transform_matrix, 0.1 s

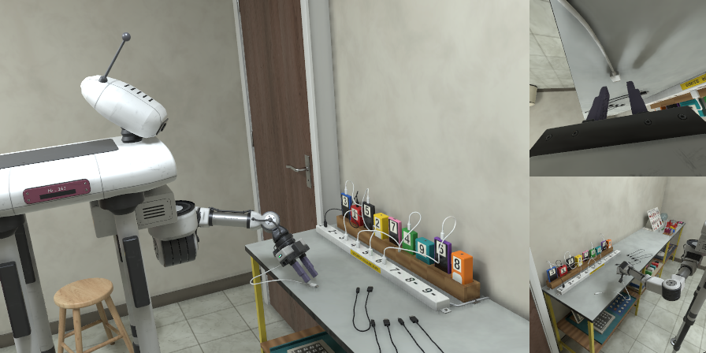R 680 113 38, 33 -59 -74, 88 48 0, 32. Base. Camera 29 -1390 822, 32 91 -26, 93 -35 -10
matrix: -0.355 0.875 0.328 0.680 0.647 0.483 -0.590 0.113 -0.675 0.003 -0.738 0.038; gripper: 0.032
base: 0.000 0.000 0.000

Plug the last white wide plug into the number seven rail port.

matrix: -0.355 0.876 0.327 0.679 0.647 0.483 -0.590 0.113 -0.675 0.002 -0.738 0.035
